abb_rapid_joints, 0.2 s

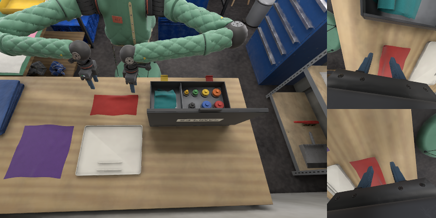R joints 96 49 -86 131 86 -93 -3, 604 -143 77, 19 -1 -98, -98 10 -19, 48. L joints 106 42 -99 126 90 -82 -11, 626 81 77, 19 -2 -98, 98 -10 19, 48. Torso joints 441. Base. Camera 1109 208 825, -42 5 -91, 2 100 4
T_ROB_R: MoveAbsJ [95.5,49.1,-86.3,130.9,86.3,-92.8,-2.7], vmax, fine, tool0;
T_ROB_R: g_MoveTo 48.0;
T_ROB_L: MoveAbsJ [106.4,41.8,-98.8,126.4,90.0,-82.3,-11.3], vmax, fine, tool0;
T_ROB_L: g_MoveTo 48.0;
Set_torso [440.5];
Set_base [0.0,0.0,0.0];

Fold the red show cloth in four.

T_ROB_R: MoveAbsJ [95.7,47.5,-86.3,130.4,87.8,-94.2,7.0], vmax, fine, tool0;
T_ROB_L: MoveAbsJ [105.8,40.7,-98.7,122.5,91.7,-81.0,-22.8], vmax, fine, tool0;
